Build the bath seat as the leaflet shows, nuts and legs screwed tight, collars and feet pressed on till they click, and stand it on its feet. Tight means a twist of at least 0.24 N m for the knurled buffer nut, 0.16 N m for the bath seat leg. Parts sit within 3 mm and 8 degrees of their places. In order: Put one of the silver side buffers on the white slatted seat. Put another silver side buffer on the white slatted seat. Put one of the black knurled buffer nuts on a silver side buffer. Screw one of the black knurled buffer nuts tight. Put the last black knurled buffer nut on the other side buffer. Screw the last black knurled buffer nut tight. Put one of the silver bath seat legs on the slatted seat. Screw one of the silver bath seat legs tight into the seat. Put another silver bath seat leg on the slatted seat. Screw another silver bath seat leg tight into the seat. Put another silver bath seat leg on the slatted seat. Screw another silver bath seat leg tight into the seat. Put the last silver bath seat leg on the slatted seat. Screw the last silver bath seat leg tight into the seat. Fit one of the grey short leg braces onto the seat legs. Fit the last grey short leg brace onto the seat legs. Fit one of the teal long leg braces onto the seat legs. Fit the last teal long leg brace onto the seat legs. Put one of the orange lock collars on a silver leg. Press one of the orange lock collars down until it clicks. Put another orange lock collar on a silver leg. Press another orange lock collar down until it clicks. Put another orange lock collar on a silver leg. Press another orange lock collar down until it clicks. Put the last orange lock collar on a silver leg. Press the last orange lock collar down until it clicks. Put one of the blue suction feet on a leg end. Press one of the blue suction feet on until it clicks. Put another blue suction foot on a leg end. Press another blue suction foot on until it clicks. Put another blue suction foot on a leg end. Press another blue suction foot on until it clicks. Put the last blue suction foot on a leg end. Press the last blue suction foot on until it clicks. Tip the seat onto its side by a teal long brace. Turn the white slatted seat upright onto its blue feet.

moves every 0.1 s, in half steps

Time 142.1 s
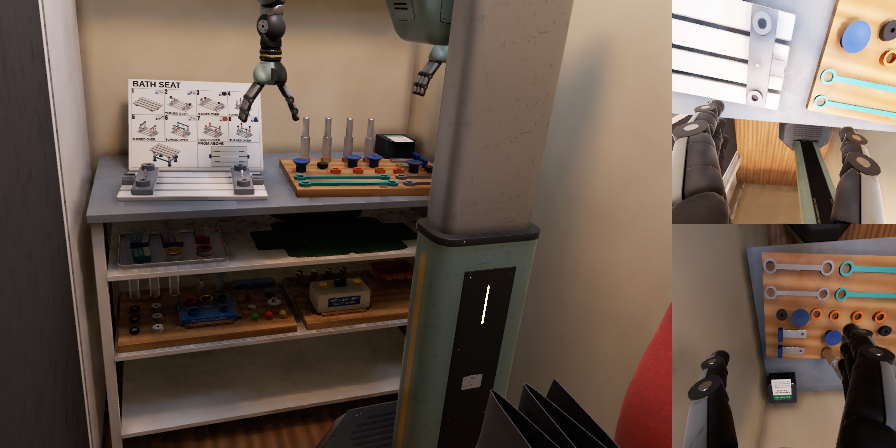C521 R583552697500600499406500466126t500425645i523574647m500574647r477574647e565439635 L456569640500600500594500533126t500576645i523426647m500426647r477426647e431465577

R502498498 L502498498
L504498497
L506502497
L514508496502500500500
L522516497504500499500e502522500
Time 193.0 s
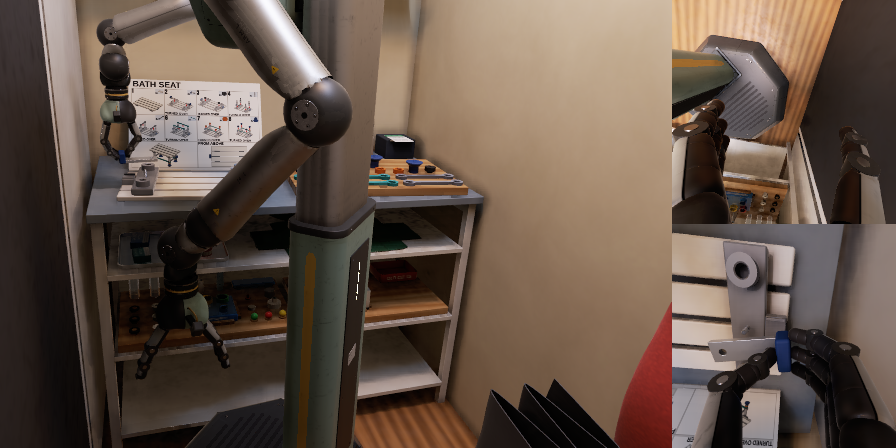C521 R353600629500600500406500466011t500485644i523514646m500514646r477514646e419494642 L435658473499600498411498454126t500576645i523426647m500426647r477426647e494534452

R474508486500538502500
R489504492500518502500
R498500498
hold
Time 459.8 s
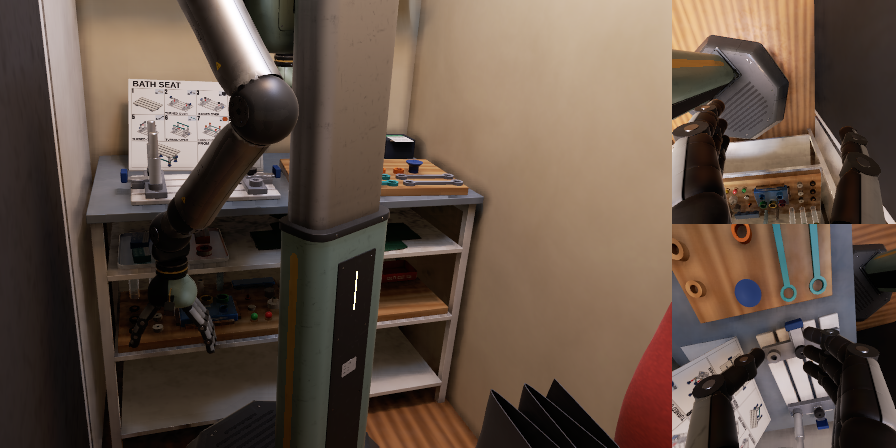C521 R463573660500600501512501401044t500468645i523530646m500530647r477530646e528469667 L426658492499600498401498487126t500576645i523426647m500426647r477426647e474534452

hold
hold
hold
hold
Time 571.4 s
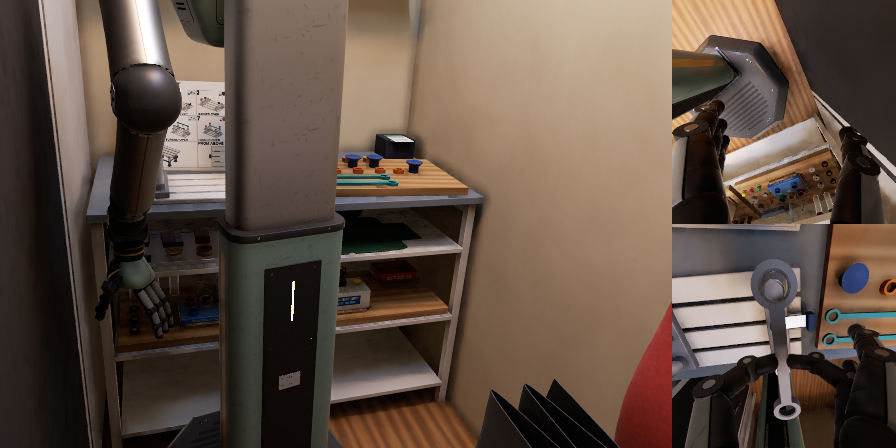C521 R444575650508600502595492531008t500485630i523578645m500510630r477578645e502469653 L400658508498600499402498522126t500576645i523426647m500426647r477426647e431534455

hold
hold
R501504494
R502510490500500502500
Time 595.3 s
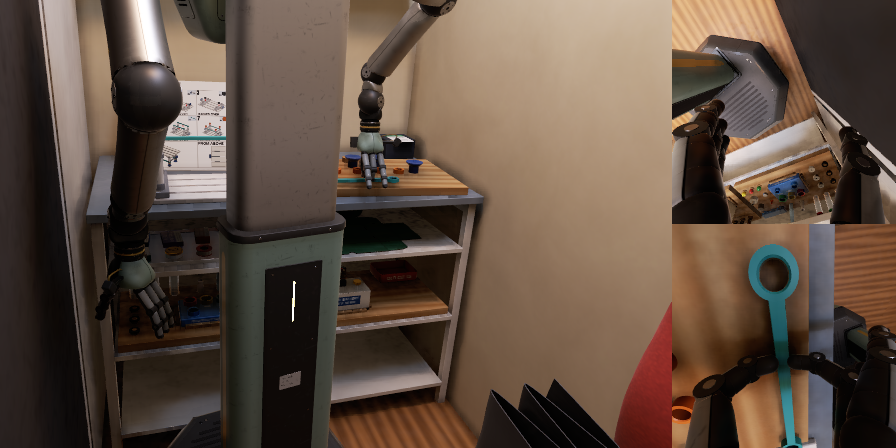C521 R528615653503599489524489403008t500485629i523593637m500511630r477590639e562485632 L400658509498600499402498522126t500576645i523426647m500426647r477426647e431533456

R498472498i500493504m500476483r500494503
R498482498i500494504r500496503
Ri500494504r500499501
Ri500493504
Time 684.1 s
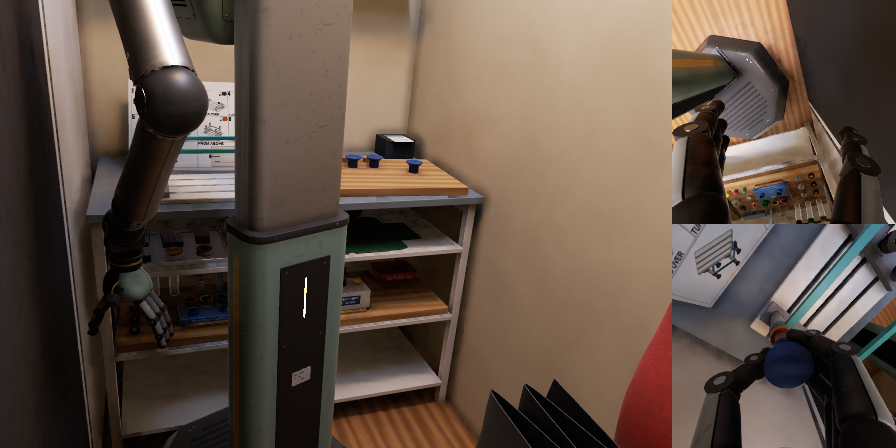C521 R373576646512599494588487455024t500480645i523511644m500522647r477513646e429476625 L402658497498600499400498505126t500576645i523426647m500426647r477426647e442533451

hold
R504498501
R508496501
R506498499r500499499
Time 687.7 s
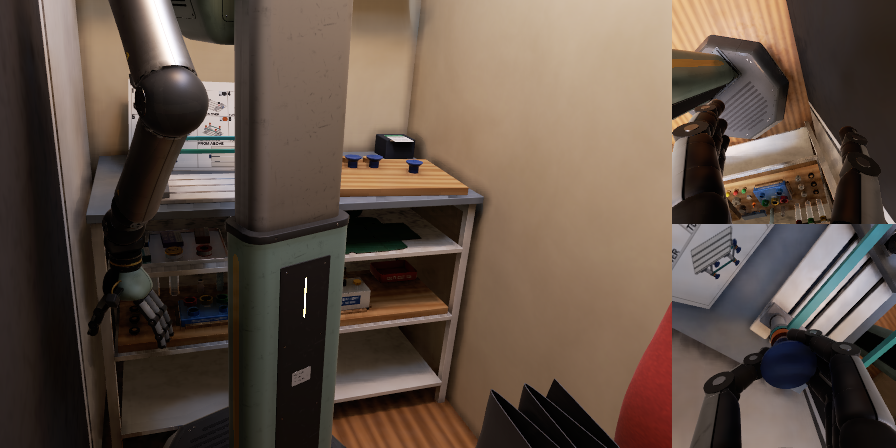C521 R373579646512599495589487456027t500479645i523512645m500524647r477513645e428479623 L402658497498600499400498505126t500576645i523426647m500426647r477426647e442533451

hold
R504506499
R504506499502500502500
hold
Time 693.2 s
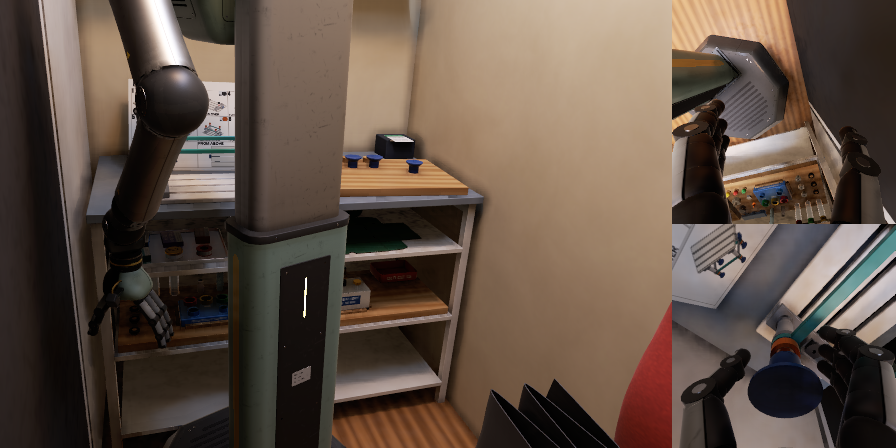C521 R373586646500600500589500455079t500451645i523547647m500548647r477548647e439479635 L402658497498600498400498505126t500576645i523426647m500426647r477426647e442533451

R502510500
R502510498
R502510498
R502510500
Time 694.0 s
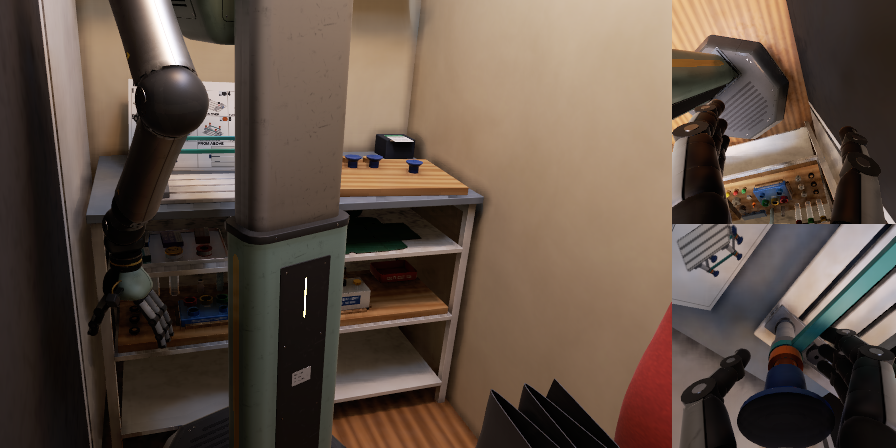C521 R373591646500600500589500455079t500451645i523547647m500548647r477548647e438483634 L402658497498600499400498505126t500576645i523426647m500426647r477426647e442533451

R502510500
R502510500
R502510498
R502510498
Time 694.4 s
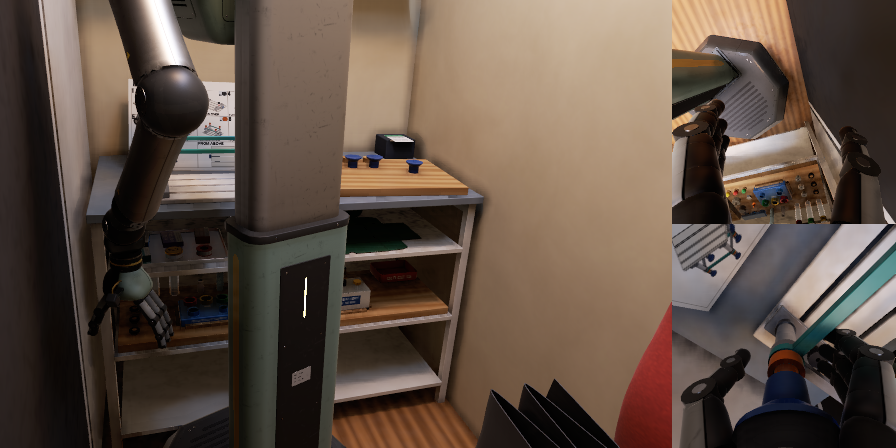C521 R373593646499600500589500455079t500451645i523547647m500548647r477548647e437484633 L402658497498600499400498505126t500576645i523426647m500426647r477426647e442533451

R504512499
R504516499t500500499
R504520497
R504524497
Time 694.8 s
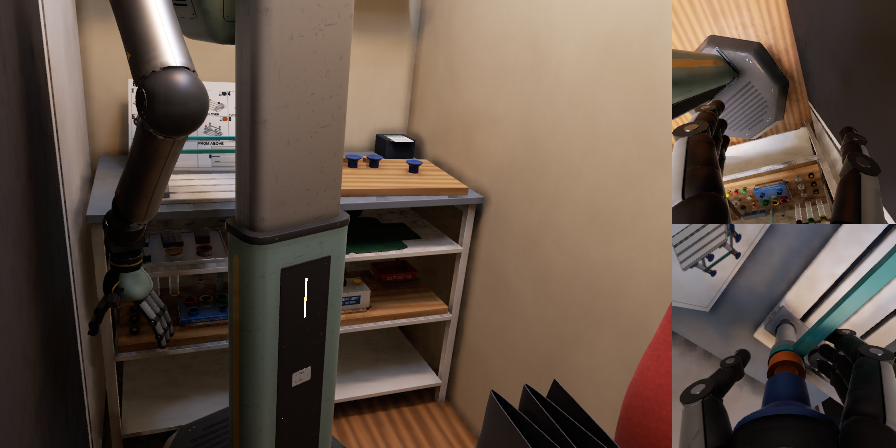C521 R373594646499600500589501455079t500451645i523547647m500548647r477548647e437485632 L402658497498600499400498505126t500576645i523426647m500426647r477426647e442533451

R504528499
R500500502500500500500m500499499
R502500500
hold
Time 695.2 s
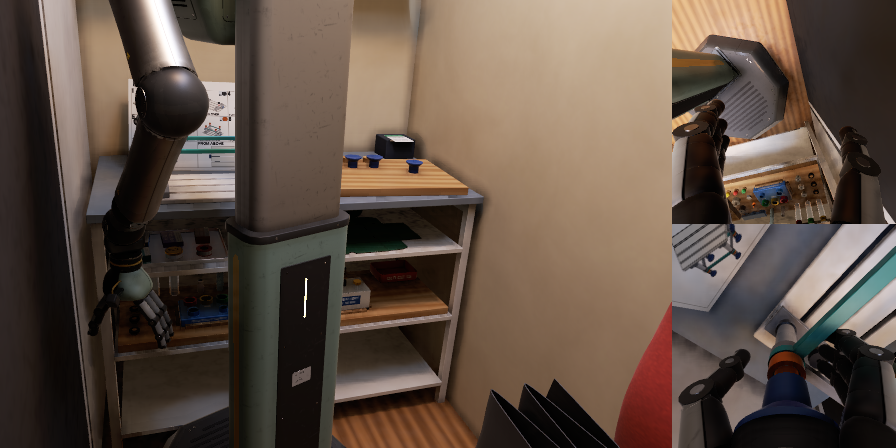C521 R373594646499600500589501455079t500451644i523547647m500548646r477548647e437485633 L402658497498600499400498505126t500576645i523426647m500426647r477426647e442533451

Rm500499500
hold
R502502500500500498500
R502500498t500499501i500501500m500500501r500501500
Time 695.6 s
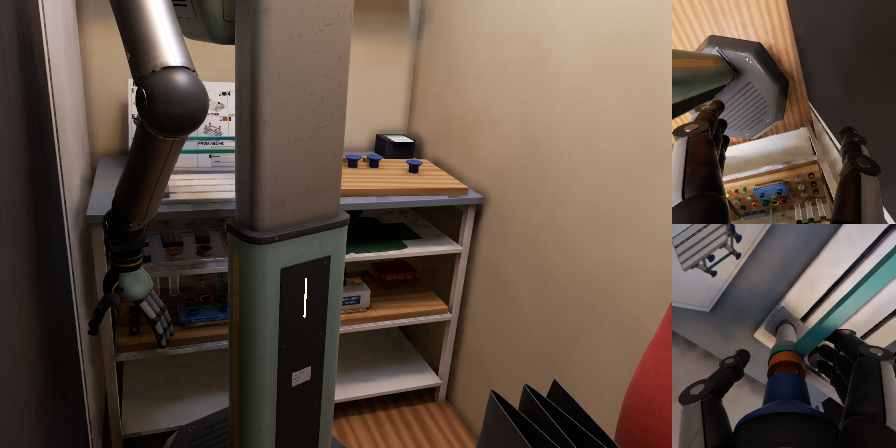C521 R373594646499600500589501455079t500451644i523547647m500547646r477548647e437485633 L402658497498600499400498505126t500576645i523426647m500426647r477426647e442533451

R502482498500500498500t500497501i500502500m500502501r500502500
R502456498
R500422498500500498500
R504396499t500500499
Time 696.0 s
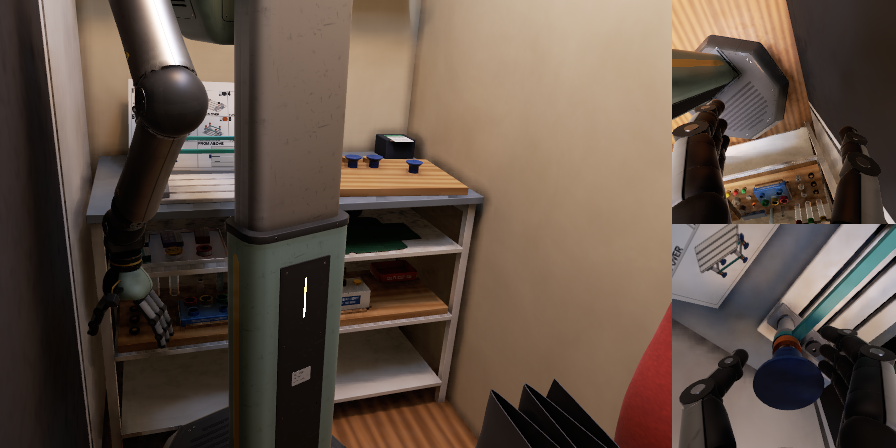C521 R373582646500600500589500455084t500448645i523549647m500549647r477549647e438479635 L402658497498600498400498505126t500576645i523426647m500426647r477426647e442533451

R519388505500506498500t500501500
R543398514500512498500
R577436529498522498500
R608476542498530498500
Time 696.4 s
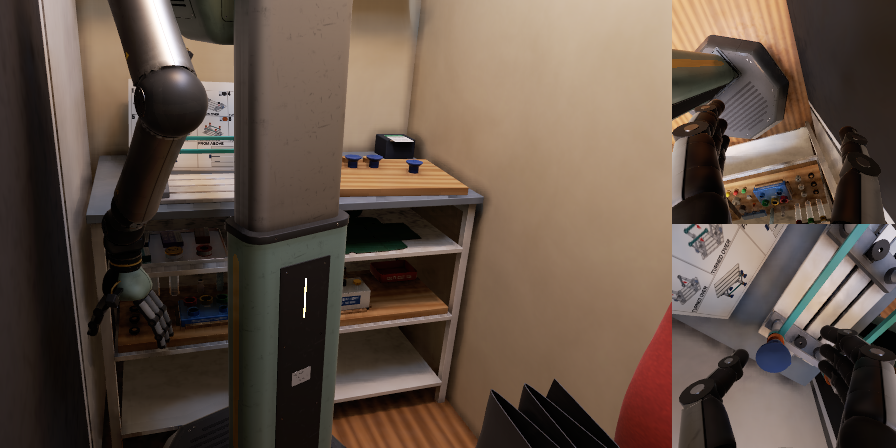C521 R385564651501600500583499444083t500449645i523549647m500549647r477549647e450465645 L402658497498600499400498505126t500576645i523426647m500426647r477426647e442533451

R625502548500534498500
R627512547500534500500e615500551
R624518544500534500500e614502541
R622518542500534500500
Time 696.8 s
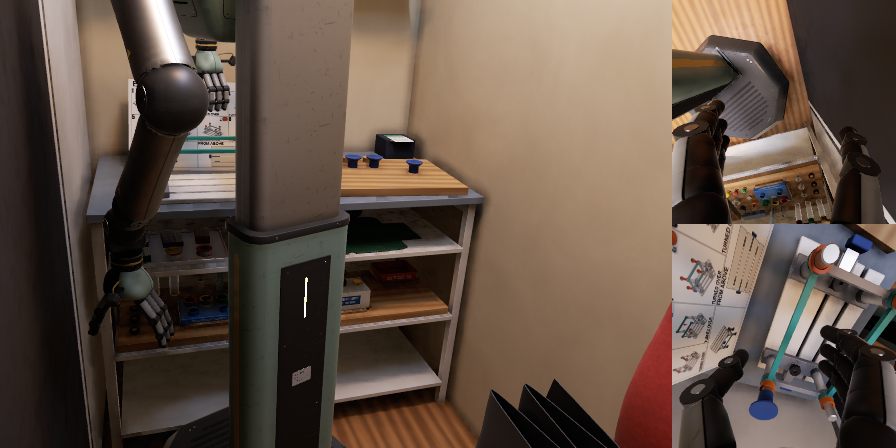C521 R412567661501600500566500425083t500449645i523549647m500549647r477549647e475465656 L403658497498600498400498505126t500576645i523426647m500426647r477426647e442533451

R622520542500534498500
R620520544500534500500
R620520544500534500500
R620518544500534500500
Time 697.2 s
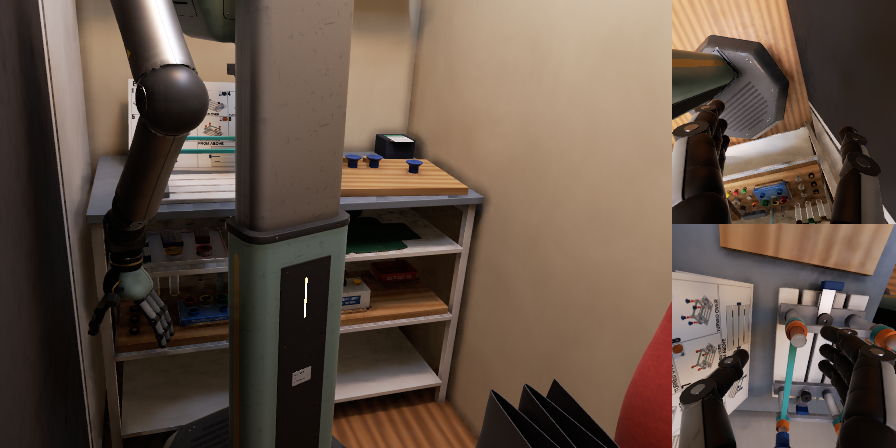C521 R438572672501600500544499410083t500449645i523549647m500549647r477549647e500468660 L402658497498600498400498505126t500576645i523426647m500426647r477426647e442533451

R620518544500534498500
R622520542500534498500e591506486
R620518542502534500500e586500483
R622518544502536500500
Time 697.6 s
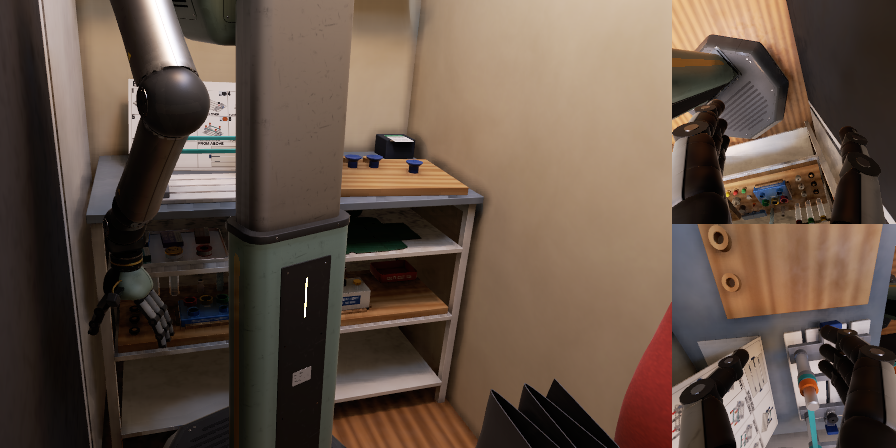C521 R465576683501600500518500402083t500449645i523549647m500549647r477549647e521470656 L402658497498600498400498505126t500576645i523426647m500426647r477426647e442533451

R618516543500534500500
R620520540500534500500
R620518544502534500500
R620520544502534498500
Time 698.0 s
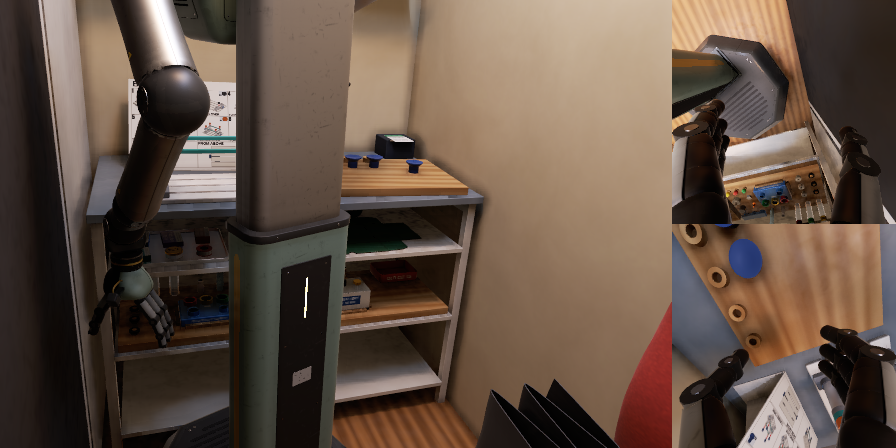C521 R491581693501600499492500400083t500449645i523549647m500549647r477549647e536472651 L402658497498600498400498505126t500576645i523426647m500426647r477426647e442533451

R616526541502534498500
R613536539502532500500
R598548533502528500500
R579558526502522500500
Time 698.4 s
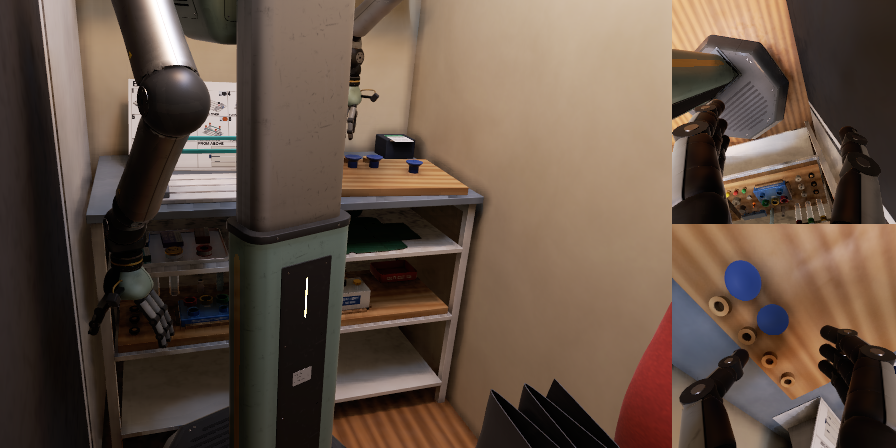C521 R514591702501600499469500405083t500449645i523549647m500549647r477549647e542476648 L403658497498600498400498505126t500576645i523426647m500426647r477426647e442533451

R547556517502514500500e481520509
R521544507
R504522501
R501506496
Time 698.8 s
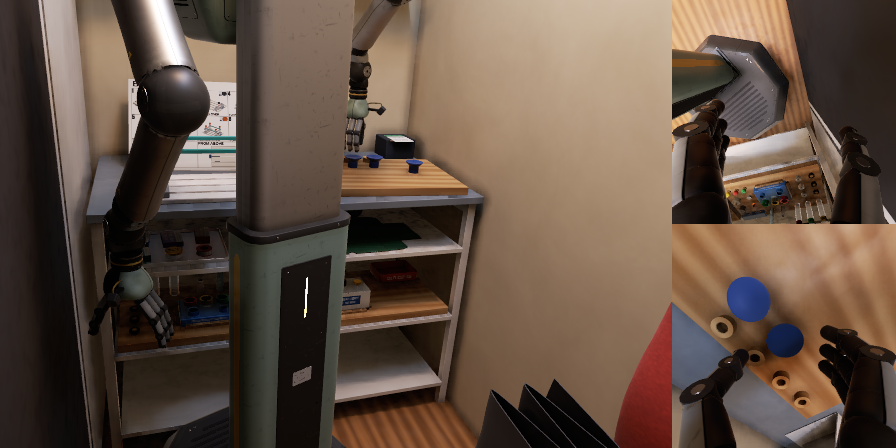C521 R519599704501600500465500406083t500449645i523549647m500549647r477549647e538479649 L402658497498600498400498505126t500576645i523426647m500426647r477426647e442533451

R499498496
hold
hold
hold
R497498496
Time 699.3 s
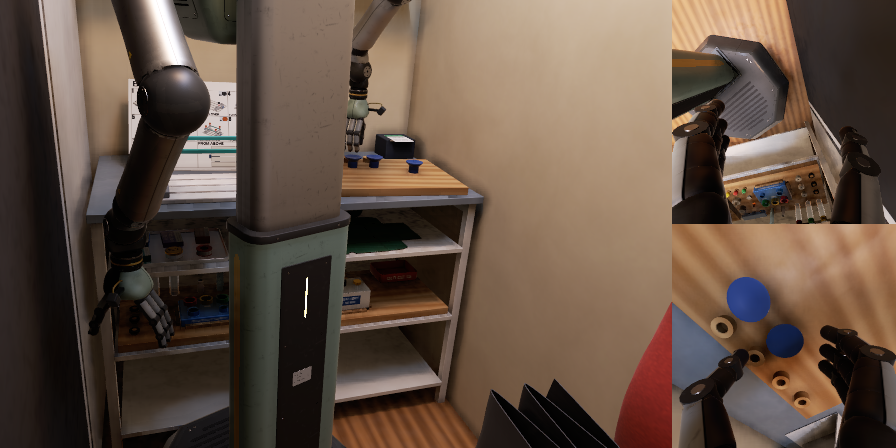C521 R519599704501600500466500406083t500449645i523549647m500549647r477549647e538479649 L402658497498600498400498505126t500576645i523426647m500426647r477426647e442533451

R495496497
hold
hold
hold
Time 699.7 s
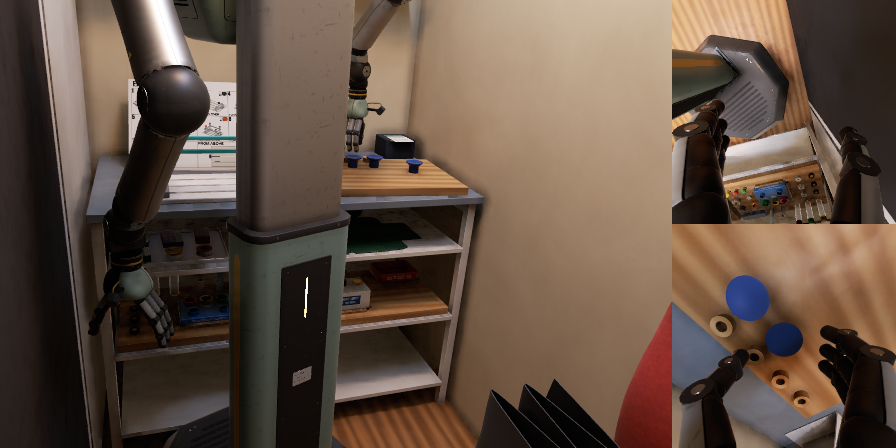C521 R519599704501600500466500406083t500449645i523549647m500549647r477549647e538479649 L402658497498600498400498505126t500576645i523426647m500426647r477426647e442533451

R498520498t500503500i500497500m500497500r500498500
R498542498500500502500t500505500i500495500m500496500r500496500
R498552498m500496500
R498550498i500496500m500496500r500496500
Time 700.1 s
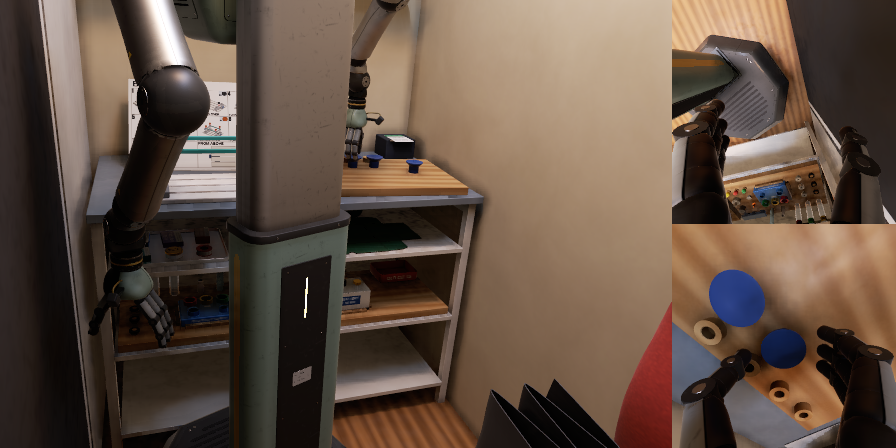C521 R518608704500600500466500406076t500453645i523545647m500546647r477546647e534484650 L402658497498600498400498505126t500576645i523426647m500426647r477426647e442533451

R500540498m500497500r500497500
R502528498t500502500
R500512498t500498500m500499500r500500499
Rt500505500i500496500m500496500r500497500
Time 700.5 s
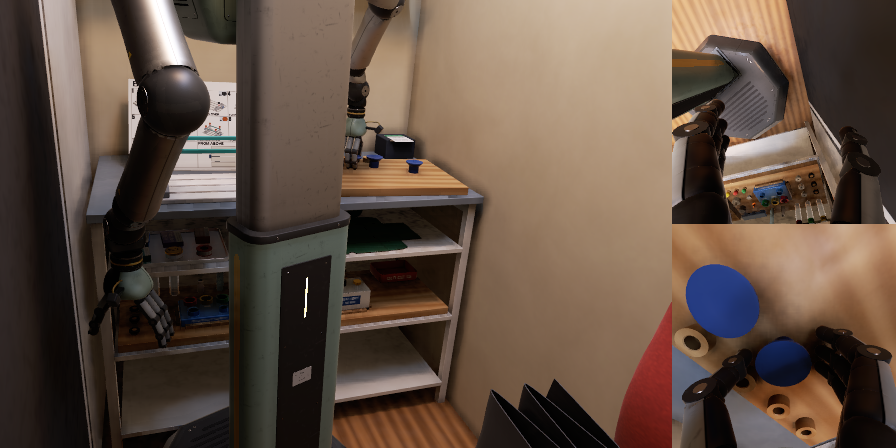C521 R518614704500600500465500406072t500453645i523543647m500543647r477544646e531489651 L402658497498600498400498505126t500576645i523426647m500426647r477426647e442533451

Rt500500499i500499500m500499500r500499500
Rt500502500i500499500m500499500r500498500
Ri500501500m500501500r500501500
hold
Rt500503500i500496500m500497500r500497500
Rt500507500i500493500m500493500r500493500
Rt500510500i500489500m500490500r500489500
Rt500512500i500488500m500488500r500488500
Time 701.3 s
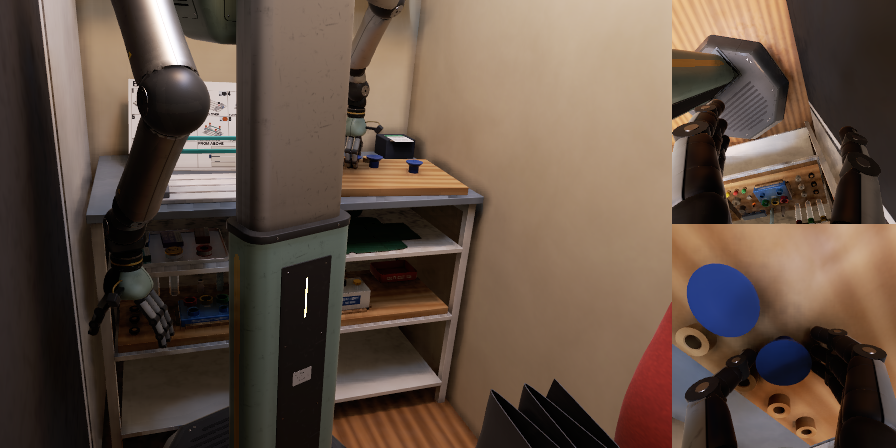C521 R518614704500600500465500406060t500460645i523537647m500537647r477537647e531488651 L402658497498600498400498505126t500576645i523426647m500426647r477426647e442533451

Rt500512500i500488500m500488500r500488500
Rt500512500i500488500m500488500r500488500
Rt500512500i500488500m500488500r500488500
Rt500513500i500489500m500489500r500488500
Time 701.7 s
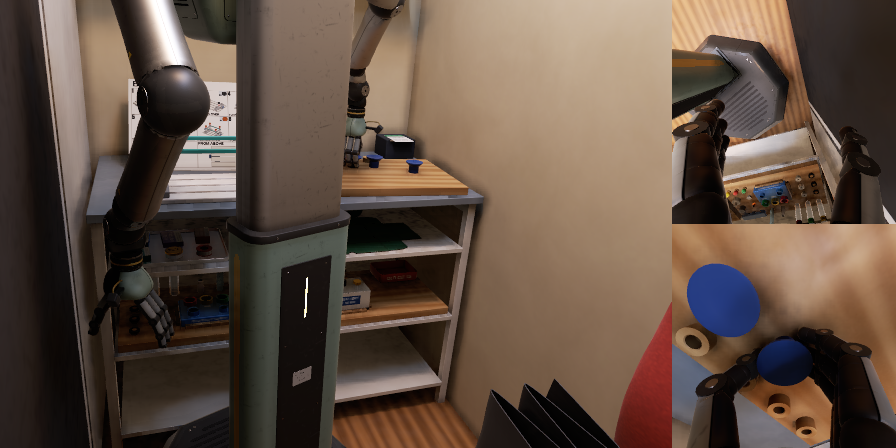C521 R518614704500600500465500406034t500472645i523523647m500524647r477524647e531488651 L402658497498600498400498505126t500576645i523426647m500426647r477426647e442533451

Rt500502499i500500499m500499499r500500499
Rt500505498i500501499m500496498r500501499
R499500496t500508496i500500498m500492496r500501498
hold
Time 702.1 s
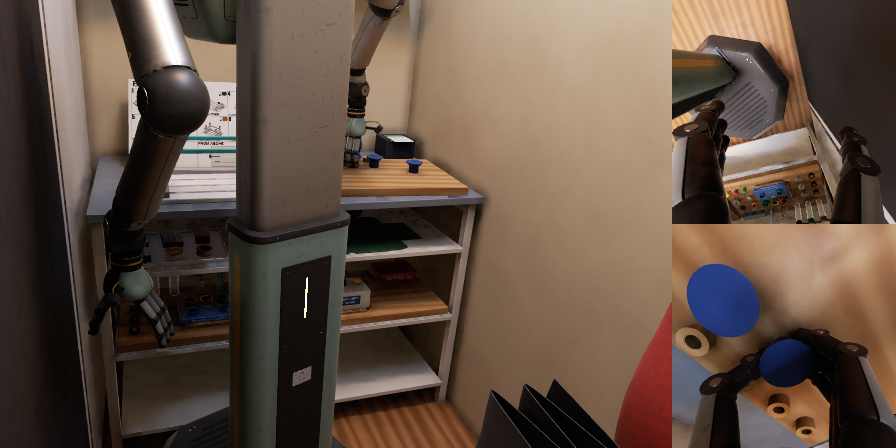C521 R518614704500600500465500406029t500477644i523520646m500524647r477521646e531489651 L402658497498600498400498505126t500576645i523426647m500426647r477426647e442533451

R500490498t500510497i500495499m500490497r500495499
R500476498m500489498
R500470498t500506499m500490498r500497500
R499470496t500501500i500501501m500492498r500501501
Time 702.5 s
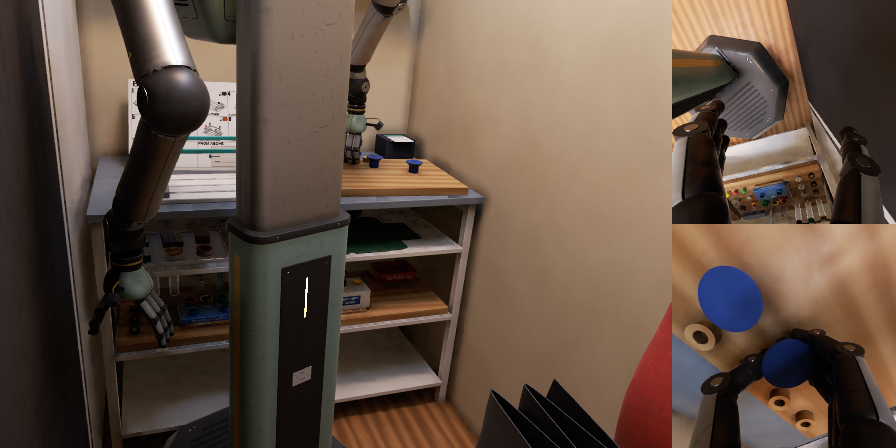C521 R518610704500600500465500406027t500479644i523516645m500523647r477517645e533486651 L402658497498600498400498505126t500576645i523426647m500426647r477426647e442533451

R499478496i500503501m500493498
R502488498t500501500r500502501
Rt500503500i500500501m500493499
Ri500499500
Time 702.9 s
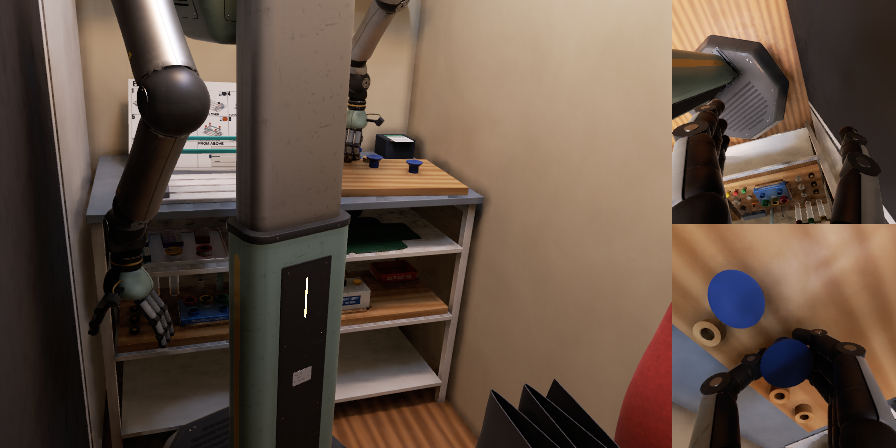C521 R518608704500600500465500406027t500477644i523518646m500522647r477518646e534485650 L402658497498600498400498505126t500576645i523426647m500426647r477426647e442533451

hold
R493486493
R484466486498502500500t500504499m500492498r500499500
R463450471
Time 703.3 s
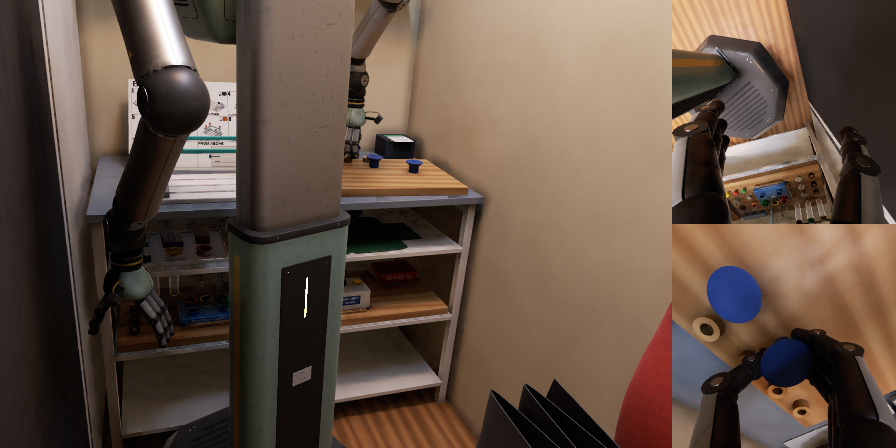C521 R516605703500600499465499406027t500477645i523517646m500522647r477518646e536483650 L402658497498600498400498505126t500576645i523426647m500426647r477426647e442533451

R436446451498502500500
R411448437498502502500e517470495
R400456428496502501500t500506499i500499500r500499500
R393464423496502501500t500507498i500498500m500492498
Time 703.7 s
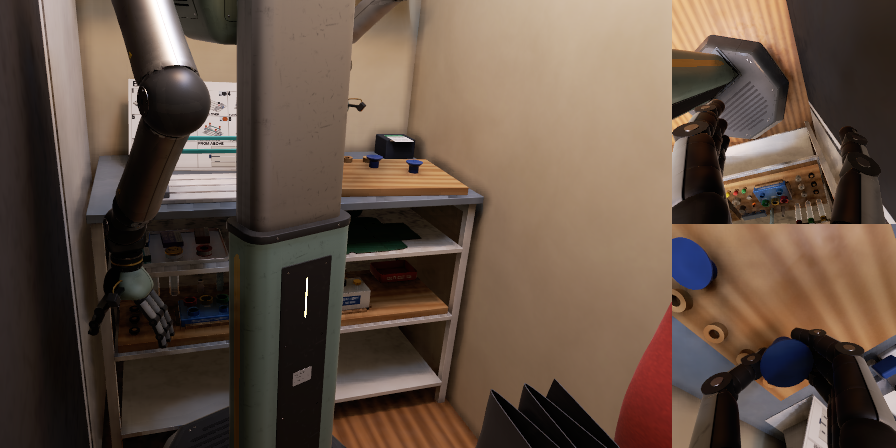C521 R499594690499600498464498407027t500477645i523517646m500522647r477517646e540477649 L402658497498600498400498505126t500576645i523426647m500426647r477426647e442533451

R391468424496504501500t500508498m500491498r500498500
R393470423496504501500t500508497i500498499m500490497r500498499
R393470423496502501500e457498521
R391470424494502503500t500508497i500498499m500488496r500498499e445496525
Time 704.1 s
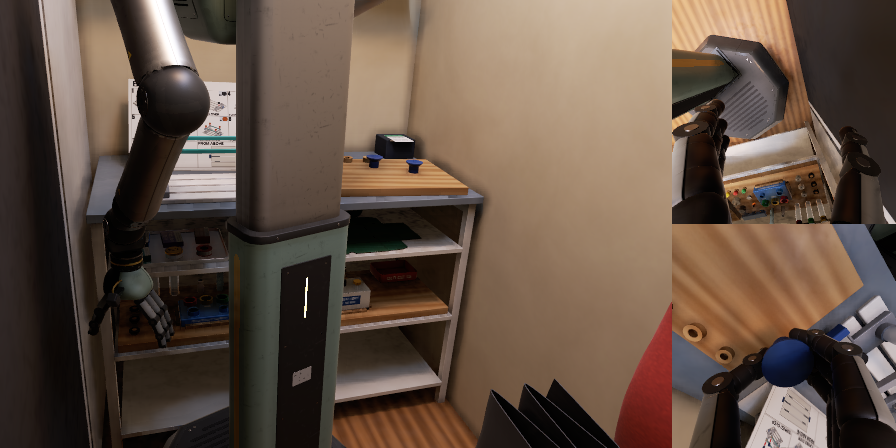C521 R476587673499600496461496408026t500479644i523514645m500522647r477515645e533476652 L402658497498600498400498505126t500576645i523426647m500426647r477426647e442533451

R389468422t500504499i500500501m500490497r500500501e435494526
R393470421496502501500t500503500i500501501r500501501
R391470422496504501500 L500500498
R390470420496504501500
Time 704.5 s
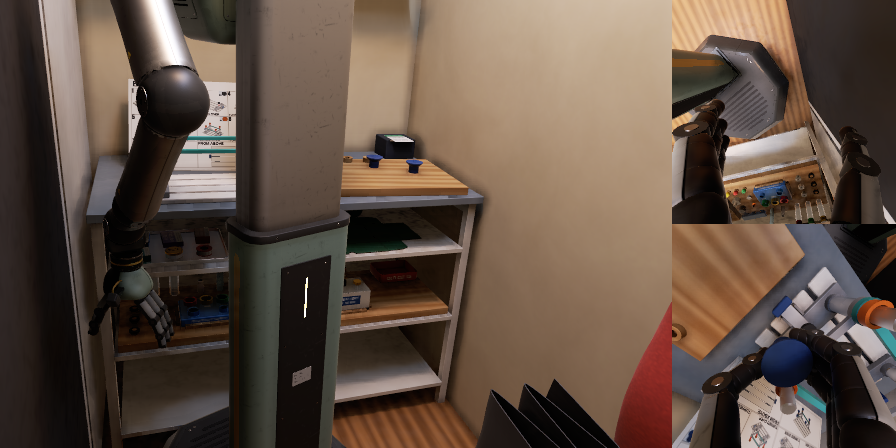C521 R452581656498600493460493409026t500478645i523515646m500522647r477516646e518476657 L402658497498600498400498505126t500576645i523426647m500426647r477426647e442533451

R389470420496502503500m500491498
R391470422496502503500e405496511
R393470423496504501500e393496504
R389468420496502501500t500506498e388498497
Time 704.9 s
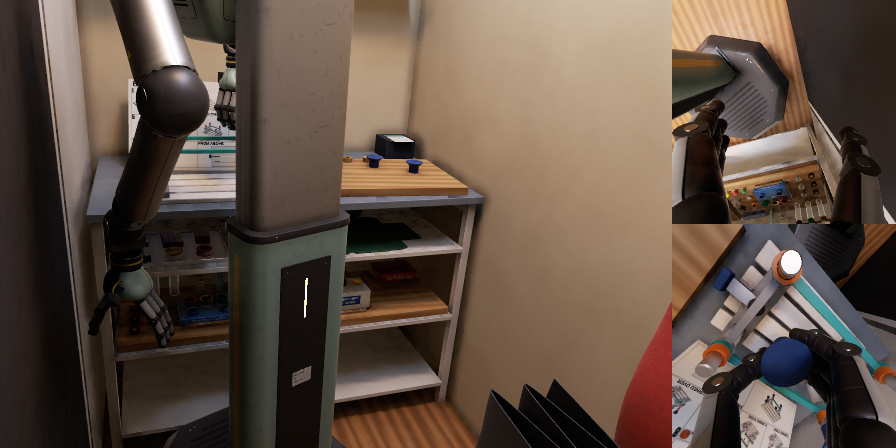C521 R428574639497599490458490410026t500478645i523515646m500522647r477516646e496476659 L402658497498600498400498505126t500576645i523426647m500426647r477426647e442533451

R392470419494502503500e391498490
R391470422496504503500e392498482
R391472422496504503500m500491497e383480474
R397480425496502503500e390478466
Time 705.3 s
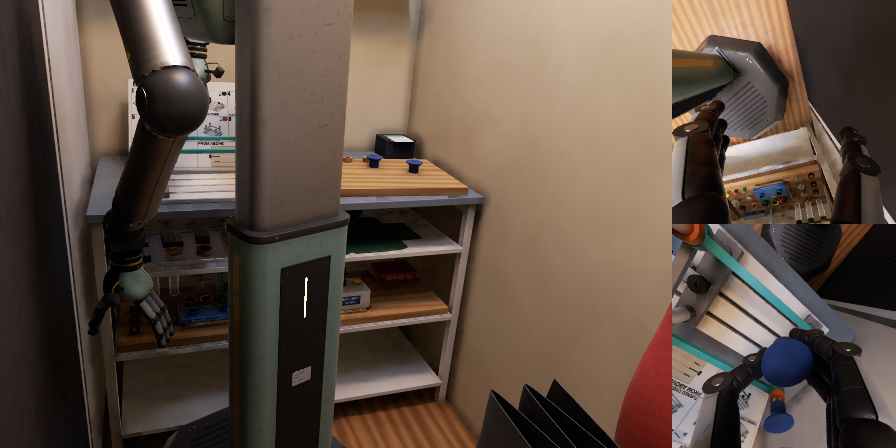C521 R404569621496599487456487411026t500478645i523515646m500522647r477516646e471473655 L402658497498600498400498505126t500576645i523426647m500426647r477426647e442533451

R406490431e401494461
R424504443498502502500i500499500e424510463
R452518465498502502500e449516473
R477520481t500506498m500490497r500499500
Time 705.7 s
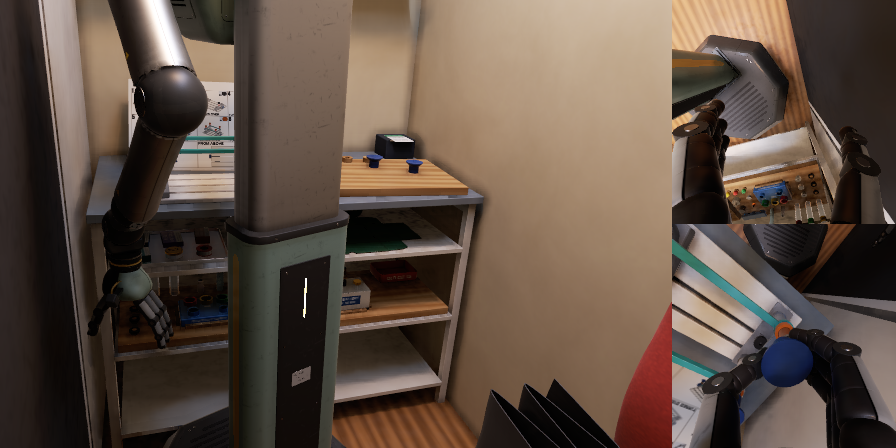C521 R387569609496599486455485412026t500478645i523515646m500522647r477516646e454474647 L402658497498600499400498505126t500576645i523426647m500426647r477426647e442533451

R495510495
hold
hold
hold
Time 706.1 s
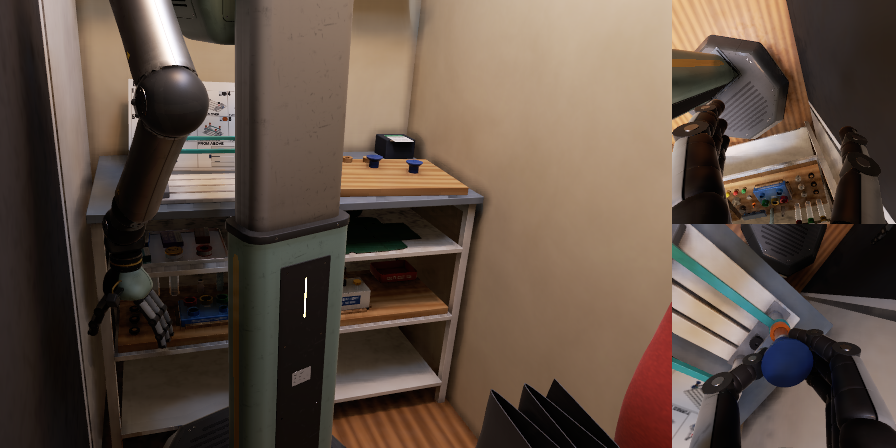C521 R386571609495599485455485412026t500478645i523514646m500522647r477515646e453475647 L402658497498600498400498505126t500576645i523426647m500426647r477426647e442533451

hold
hold
R504498499
hold
hold
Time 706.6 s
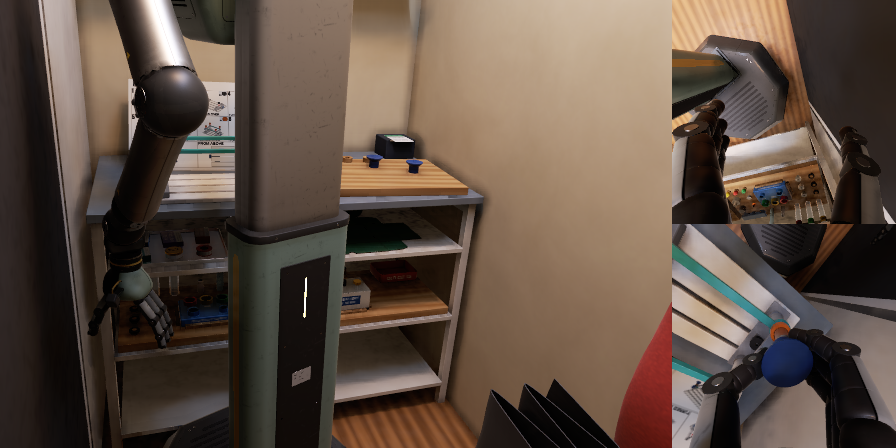C521 R386571609495599485455485412025t500478645i523514646m500522647r477515646e453475647 L402658497498600498400498505126t500576645i523426647m500426647r477426647e442533451

R502500500
hold
hold
R502502498
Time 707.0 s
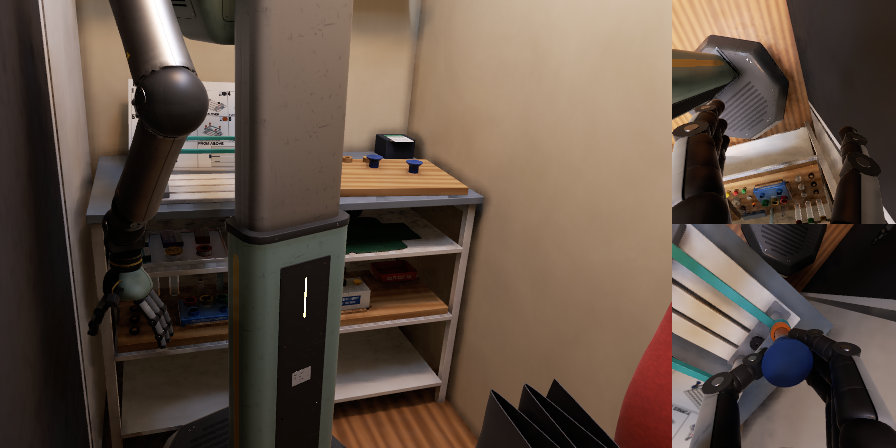C521 R386571609495599485455485412025t500478645i523514646m500522647r477515646e453475647 L402658497498600498400498505126t500576645i523426647m500426647r477426647e442533451

R501506496
R501510496502500502500
R501510496
R501510496
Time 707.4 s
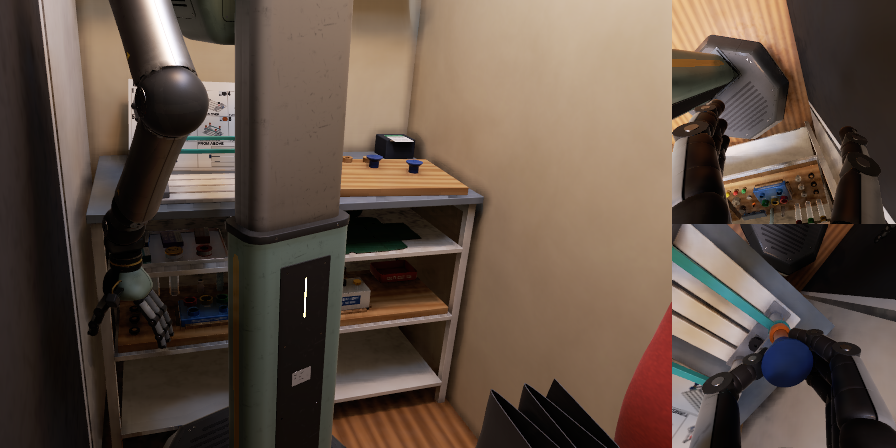C521 R386573608494599486455485412025t500478645i523514646m500522647r477515646e453476646 L402658497498600499400498505126t500576645i523426647m500426647r477426647e442533451

R502508498
R502508498
R502510500
R504510499
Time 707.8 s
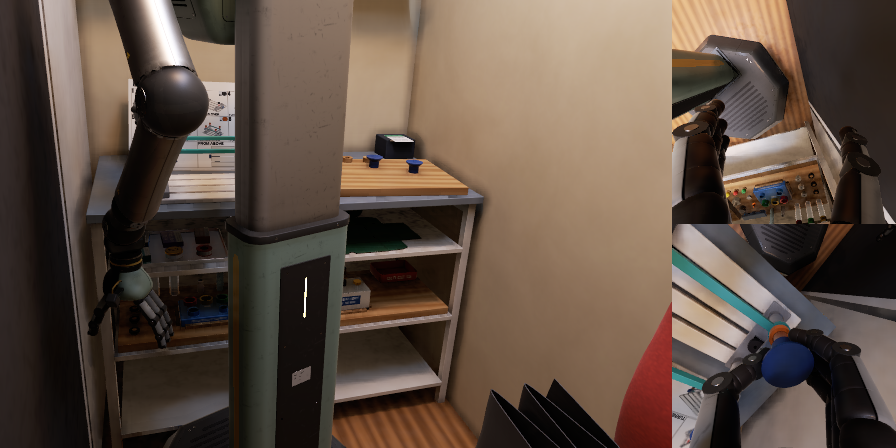C521 R386575608494599486455485412026t500479644i523514646m500522647r477515646e452478646 L402658497498600499400498505126t500576645i523426647m500426647r477426647e442533451

R504512499t500504499i500501500r500501500
R504516497t500505499i500500499m500489497
R502512498t500506499r500500499
R502506500t500507499i500499500
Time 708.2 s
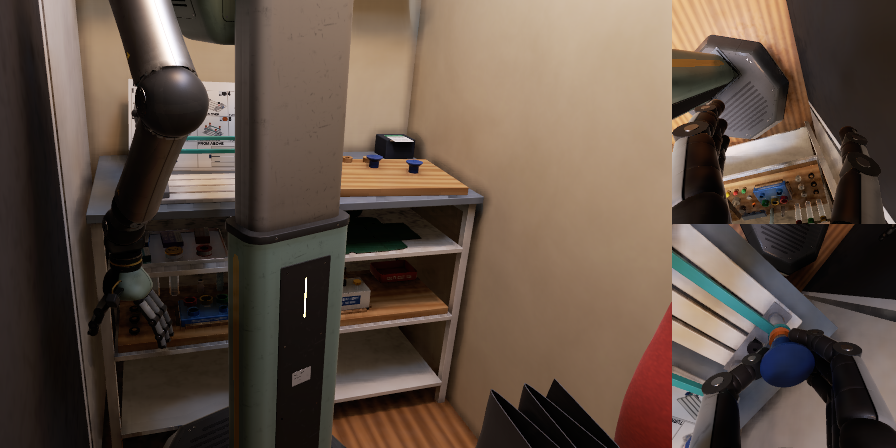C521 R386578608495599486455485412027t500478645i523514645m500522647r477515645e452479646 L402658497498600498400498505126t500576645i523426647m500426647r477426647e442533451

Rt500506499
R502500500t500505499i500501501m500490497r500501501
Rt500506498m500489497
Rt500505499m500491498
Rt500502499i500500499m500496499r500499499
Rt500499500i500499500m500499500r500499499
Ri500501500m500501500r500500499
Rt500499500r500501500
Rt500499500i500502500m500501500r500502500
Rt500497500i500503500m500502500r500503500
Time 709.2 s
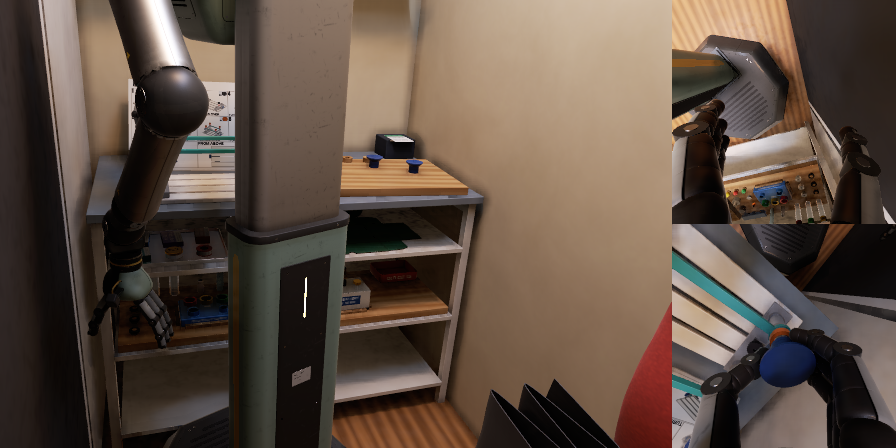C521 R386578608494599486455485412031t500476645i523515646m500525648r477516645e452480646 L402658497498600498400498505126t500576645i523426647m500426647r477426647e442533451

Rt500493499i500509500m500506499r500508500
Rt500491500i500514501m500508499r500512501
Rt500489500i500516501m500509499r500515501
Rt500489500i500515501m500510500r500515501
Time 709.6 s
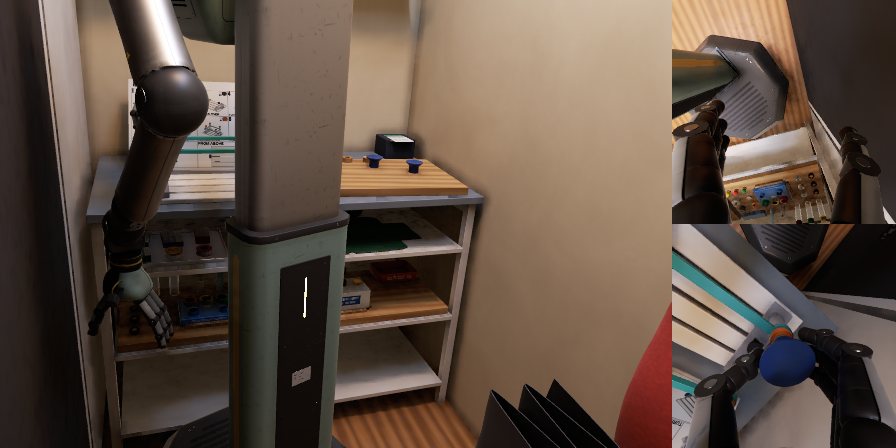C521 R386578608494599486455485412046t500468645i523527646m500532647r477526646e452480646 L402658497498600499400498505126t500576645i523426647m500426647r477426647e442533451

Rt500488500i500514500m500511500r500514501
Rt500488500i500513500m500512500r500514501
Rt500488500i500512500m500511500r500512500
Rm500507500r500509500
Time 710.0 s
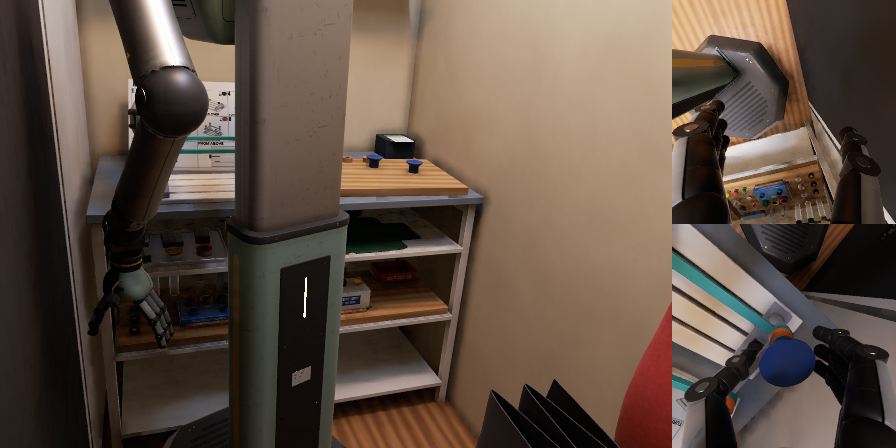C521 R386578608494599486455485412071t500456645i523542647m500544647r477543647e452480646 L402658497498600498400498505126t500576645i523426647m500426647r477426647e442533451

Rt500495500i500505500
hold
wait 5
R502498498502500500500
R502502498504500499500
